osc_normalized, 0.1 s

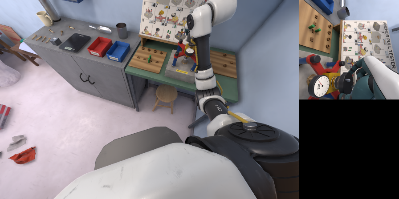R 532 -412 1047, 14 -48 -87, 96 29 0, 33, tips 15 14 124, 15 77 125, 6 45 63, -10 43 56, -22 42 51. Base. Camera 87 -25 1384, 44 -16 -89, -30 -95 2

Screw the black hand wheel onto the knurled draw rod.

[0.000, -0.004, -0.003, 0.001, 0.000, -0.132, 0.64, 0.000, 0.000, 0.000, 0.000, 0.000, 0.000, 0.000, 0.000, 0.000, 0.000, 0.000, 0.000, 0.000, 0.000, 0.000, 0.000, 0.000, 0.000]
